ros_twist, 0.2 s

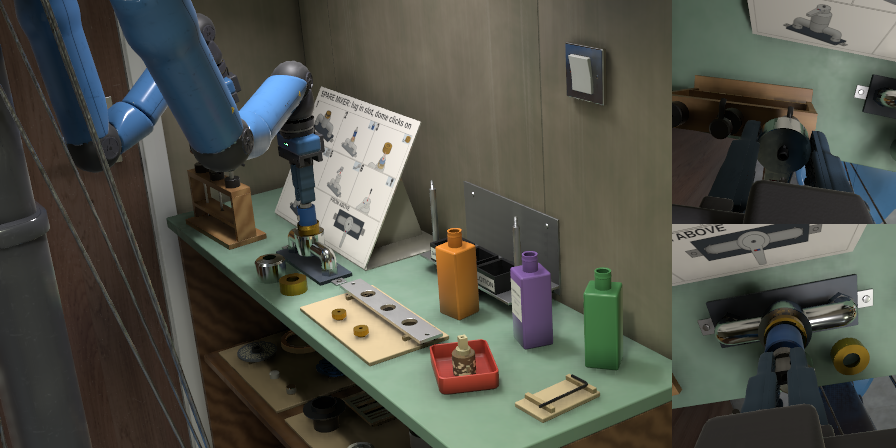R 470 98 147, 0 0 -100, -8 -100 0, 11. L 443 332 237, 23 8 -97, -8 -99 -10, 38. Base. Camera -453 -1584 801, 47 81 -35, 84 -54 -10

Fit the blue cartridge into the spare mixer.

right_twist: {linear: {x: 0.001, y: -0.001, z: -0.033}, angular: {x: 0.00, y: 0.00, z: 0.00}}
right_gripper: {position: 0.000}
left_twist: {linear: {x: 0.000, y: 0.000, z: 0.000}, angular: {x: 0.00, y: 0.00, z: 0.00}}
left_gripper: {position: 0.028}
cmd_vel: {linear: {x: 0.000, y: 0.000}, angular: {z: 0.00}}
